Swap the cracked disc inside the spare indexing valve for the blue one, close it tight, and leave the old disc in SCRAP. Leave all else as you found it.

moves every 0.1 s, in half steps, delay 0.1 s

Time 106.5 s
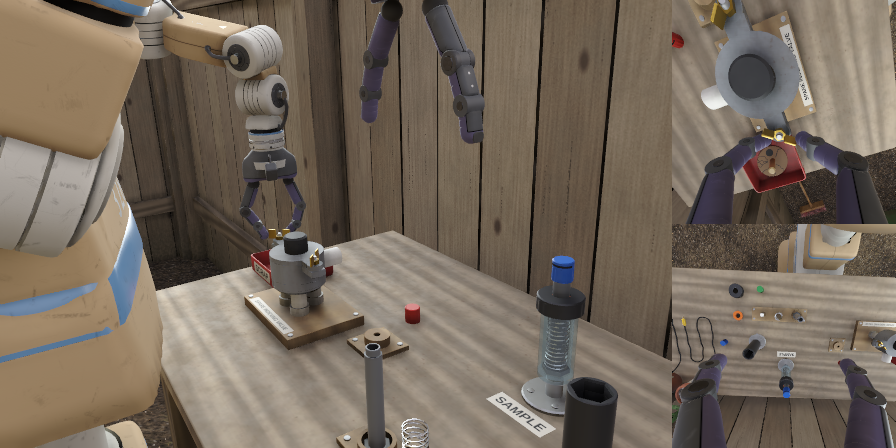C519 R518521379500600500451500587126t500426646i500574647e497449324 L470586492500600500402500480026t500521646i500479647e421497504

L504496495500522500500t500493497i500512496
L504496495500536500500t500488496i500517494e510490493
L502496496500564500500t500491497i500513495
L499496497500592500500t500493498i500511496
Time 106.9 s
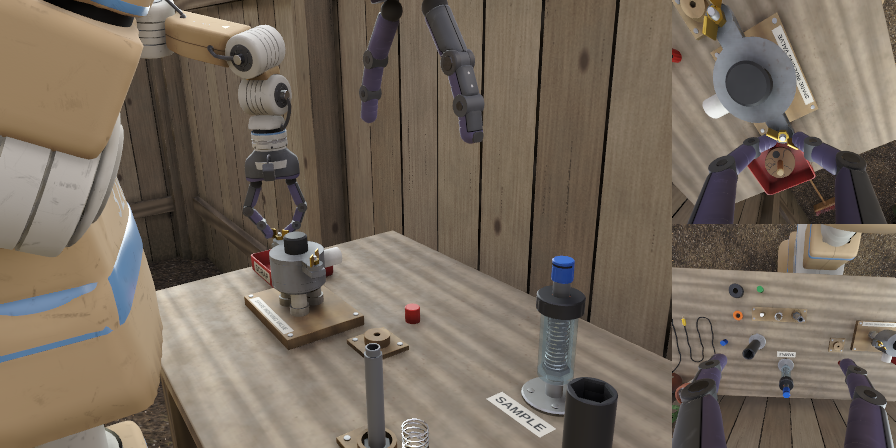C519 R518521379500600500451500587126t500426646i500574647e497449324 L471586492500600500400500495013t500516644i500486645e422496503

L498496499501606498500i500509497
L496496498501612498500t500499500i500502500e506484492
L497496497500610500500t500501501i500499501
L497496497502612501500t500502501i500498501
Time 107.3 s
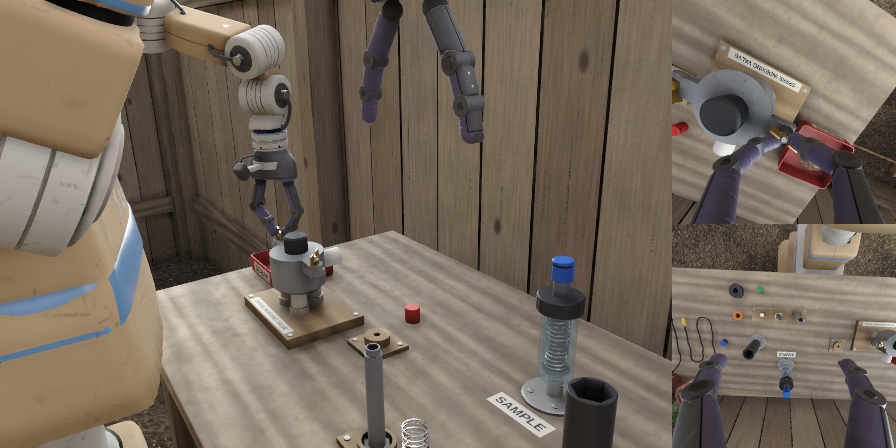C519 R518521379500600500451500587126t500426646i500574647e497449324 L471586492501600500421501561007t500513644i500489644e422493502

L499498497500610500500
L499498497500608500500e505502498
L496498498500610500500
L496498498501610498500i500500501
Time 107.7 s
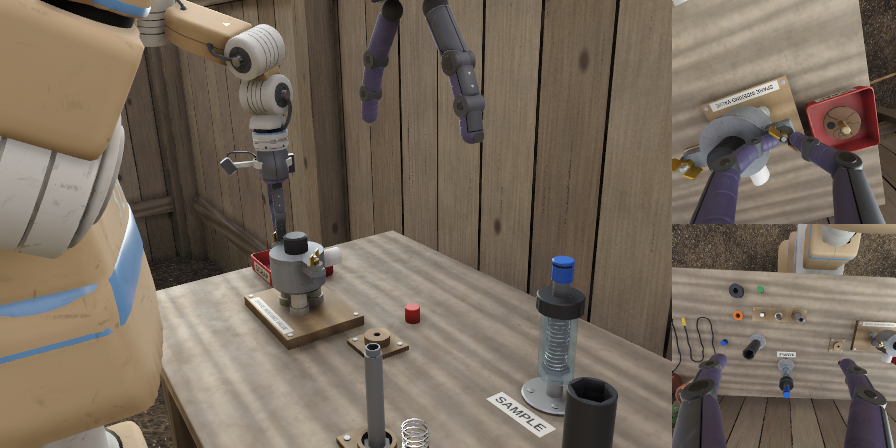C519 R518521379500600500451500587126t500426646i500574647e497449324 L471586492500600500478500597011t500515645i500487645e423492501

L498498499500610500500t500501501i500499501e503500499
L498498499502608501500
L499498497502610501500e504506500
L496498498501610498500
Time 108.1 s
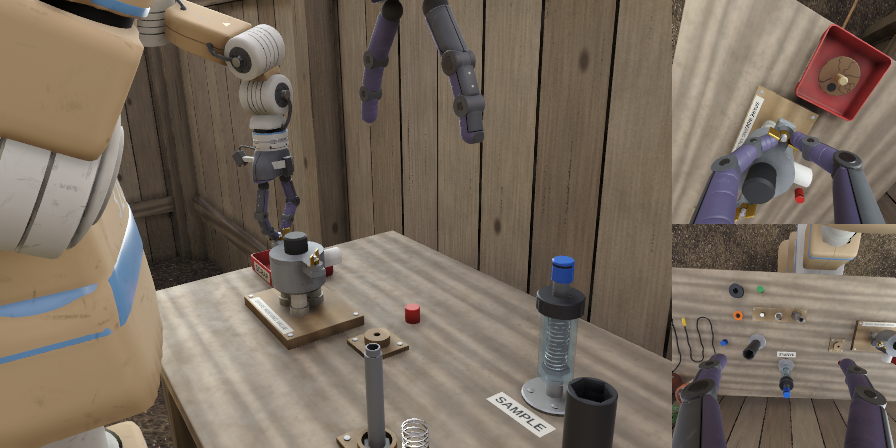C519 R518521379500600500451500587126t500426646i500574647e497449324 L471586492500600500561500579013t500516645i500486646e423491501

L496498498500610500500i500499500
L498498499500610500500e504504500
L499496497500608500500
L499498497500610500500
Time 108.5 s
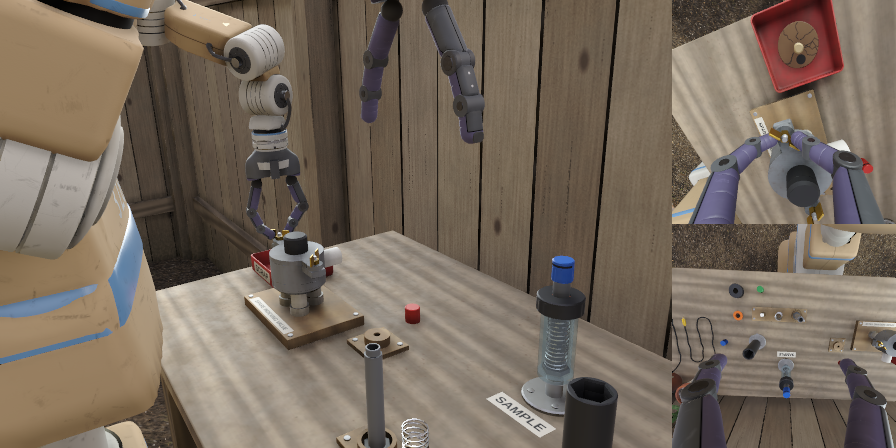C519 R518521379500600500451500587126t500426646i500574647e497449324 L471586492500600500599500512015t500516646i500485646e423491501

L499498497501610498500e503504499
L499496497501612498500
L498496499500610500500e502506501
L498496499500608500500
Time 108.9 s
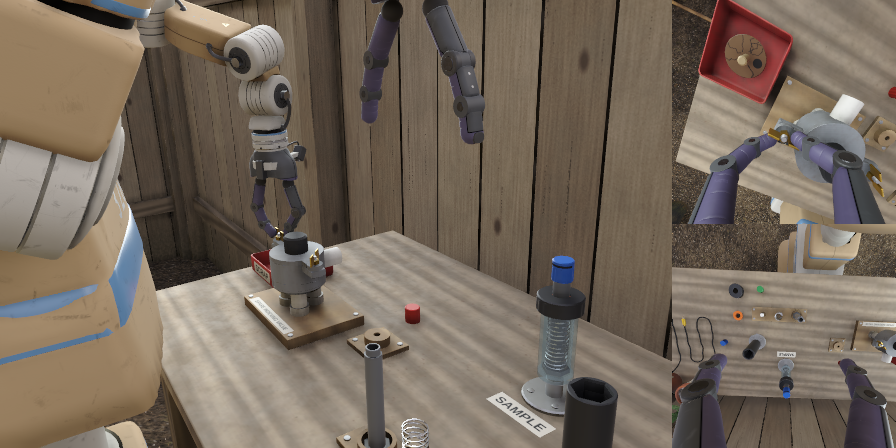C519 R518521379500600500451500587126t500426646i500574647e497450324 L471586492500600500579500439015t500516646i500484646e423491501

L497498497500590500500
L497498497500564500500t500500499
L497496497500536500500
L497496497500514500500
